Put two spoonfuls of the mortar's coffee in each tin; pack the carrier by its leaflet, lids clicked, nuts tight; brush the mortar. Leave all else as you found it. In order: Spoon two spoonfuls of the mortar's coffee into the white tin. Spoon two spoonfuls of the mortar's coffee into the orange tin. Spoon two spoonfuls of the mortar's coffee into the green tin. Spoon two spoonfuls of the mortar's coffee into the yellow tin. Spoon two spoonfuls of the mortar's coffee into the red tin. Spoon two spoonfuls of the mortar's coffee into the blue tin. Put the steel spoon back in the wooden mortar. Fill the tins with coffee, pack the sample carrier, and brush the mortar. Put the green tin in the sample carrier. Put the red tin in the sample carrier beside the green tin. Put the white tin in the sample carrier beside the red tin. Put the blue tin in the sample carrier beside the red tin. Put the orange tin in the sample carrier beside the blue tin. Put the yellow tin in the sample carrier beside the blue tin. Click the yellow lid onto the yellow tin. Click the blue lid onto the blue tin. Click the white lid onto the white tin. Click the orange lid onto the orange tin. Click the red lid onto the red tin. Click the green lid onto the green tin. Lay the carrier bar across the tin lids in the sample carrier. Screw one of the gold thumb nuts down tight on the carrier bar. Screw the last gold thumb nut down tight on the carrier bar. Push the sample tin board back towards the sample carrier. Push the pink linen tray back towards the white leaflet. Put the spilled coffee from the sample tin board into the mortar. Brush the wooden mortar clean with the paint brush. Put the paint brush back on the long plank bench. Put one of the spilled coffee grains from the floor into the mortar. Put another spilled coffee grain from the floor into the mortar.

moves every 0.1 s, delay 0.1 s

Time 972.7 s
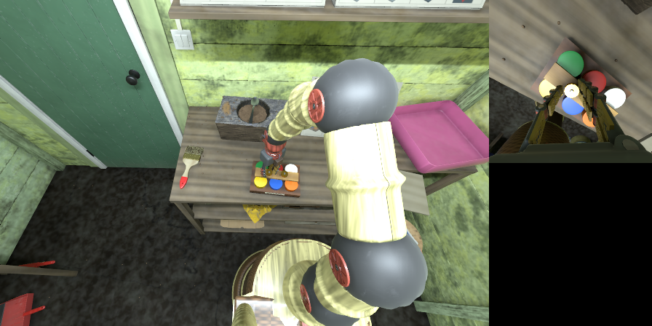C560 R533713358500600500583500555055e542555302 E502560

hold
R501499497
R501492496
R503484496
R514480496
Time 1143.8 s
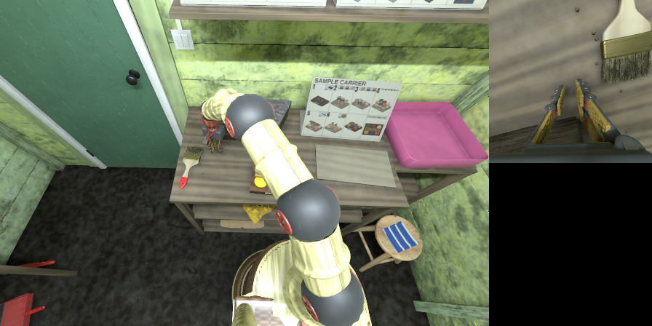C560 R471727399500600500405500532021e508591326 E502560

R500501499500500500485
R500500499
hold
hold
hold
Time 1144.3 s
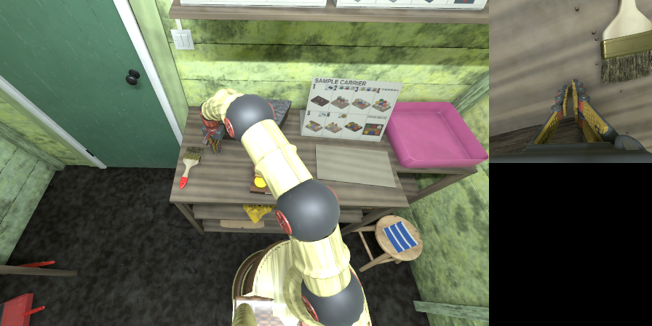C560 R471728399500600500405500532003e509591326 E502560

hold
R502496499
R502490499
R503480499
R509468500
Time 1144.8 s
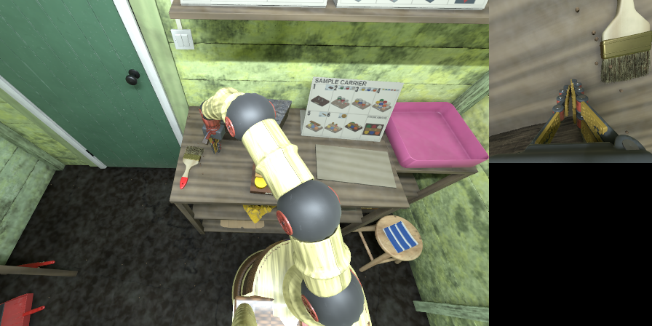C560 R472724398500600500405500532003e510589325 E502560

R517458501
R525451502
R529450503
R529453509
R529459515
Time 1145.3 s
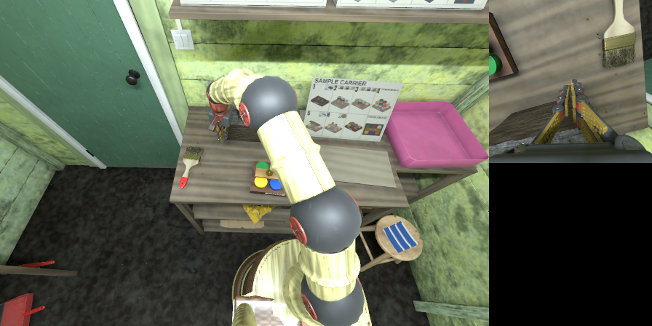C560 R482703401499600500405499532003e517575320 E502560

R529466523
R529473530
R529481538
R529485544
R528488547
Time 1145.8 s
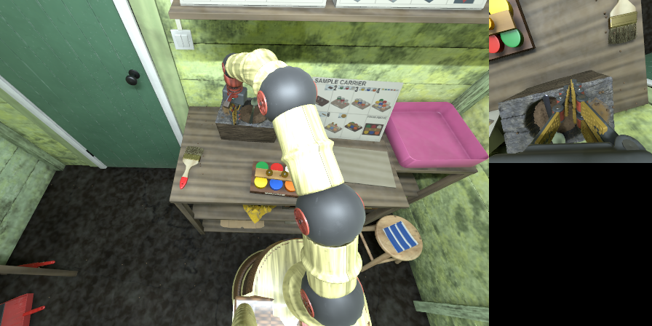C560 R499688419500600499405500532003e527576327 E502560

R525491543501499500500
R517499527
R508504511
R502502501
hold
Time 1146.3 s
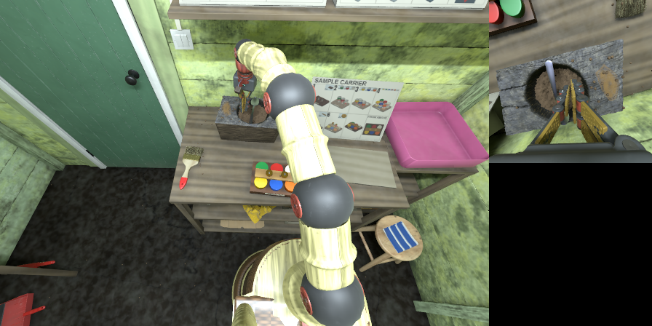C560 R507687432500600499405500531003e530585334 E502560

R501498498
hold
R501499499500500500521
hold
hold
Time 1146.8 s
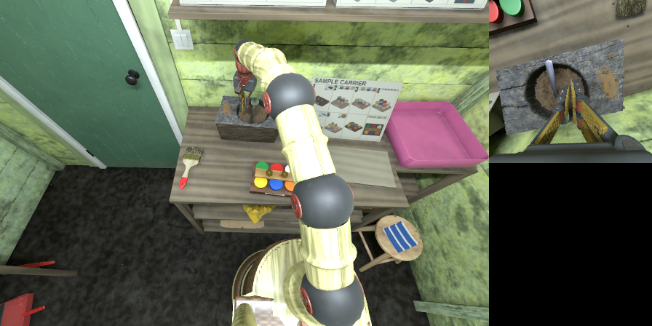C560 R507688432500600500405500531003e530585334 E502560

hold
hold
hold
hold
hold
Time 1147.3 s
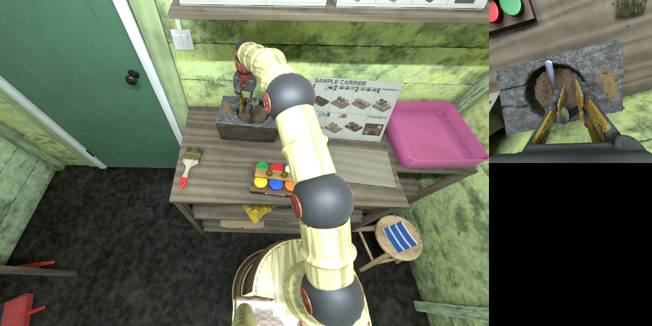C560 R507688432500600500405500531024e530585334 E502560

hold
hold
hold
R501497498
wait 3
R499492499500504500500
R494487500500510500500
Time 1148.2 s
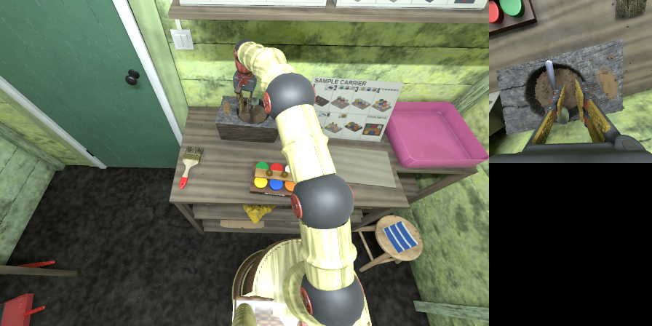C560 R507687432500600500405500531024e530584334 E502560

R480490502500524500500
R467498504500539500500
R461502505500546500500
R460501506500548500500
R462501505500548501500
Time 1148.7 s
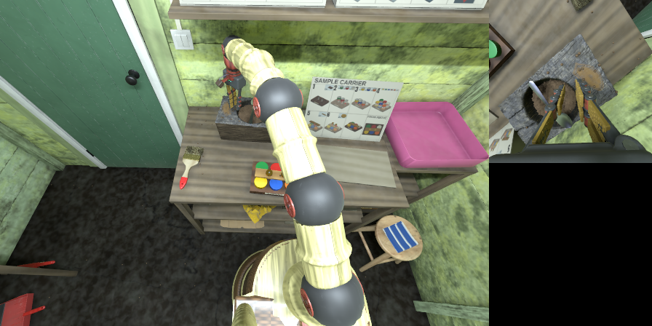C560 R491685435500600500441500581024e521593337 E502560

R464501504500545501500
R475505502500532500500
R488511500501517500500
R497514499501507501500
R500511498
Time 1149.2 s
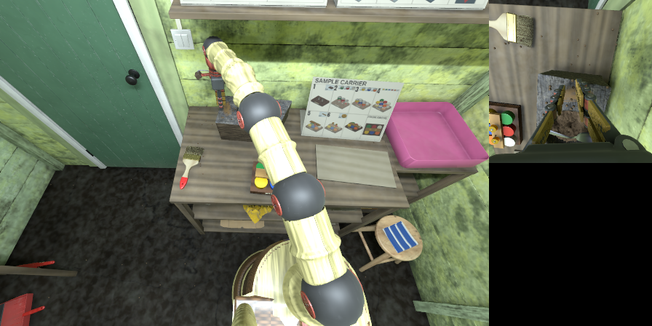C560 R478689437501600500495500600024e515602339 E502560

R502506497
R501501498
hold
hold
hold
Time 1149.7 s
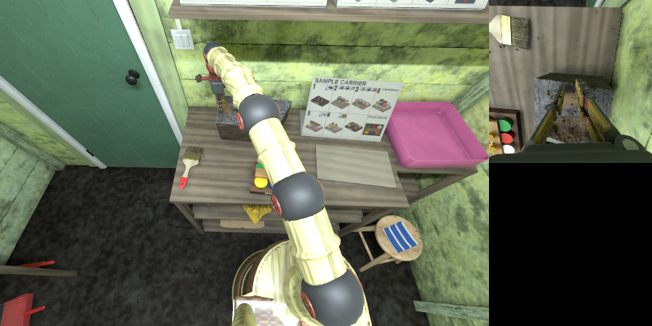C560 R477692437500600500497500600024e515604339 E502560

hold
R502498497
hold
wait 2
R501498499
R500499501
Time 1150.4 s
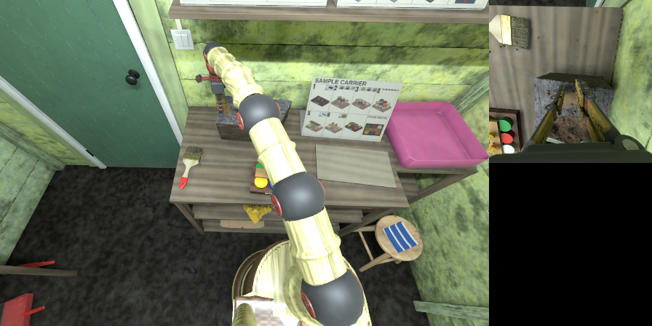C560 R477692438500600500497500600024e515604340 E502560

R500501500
R501503499
R501503498
hold
hold
